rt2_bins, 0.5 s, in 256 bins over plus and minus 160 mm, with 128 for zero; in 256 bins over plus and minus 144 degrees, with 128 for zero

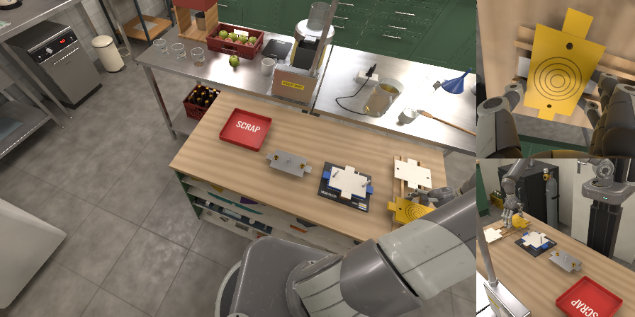R 461 -454 909, -2 0 -100, 100 9 -2, 138, tips 0 -66 179, 30 70 178, 0 95 176, -30 55 178. Base. Camera 8 174 1730, 53 14 -83, 26 -97 0

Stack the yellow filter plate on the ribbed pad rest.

0 128 128 123 128 128 128 49 128 128 128 128 134 128 128 128 128 128 134 129 128 128 128
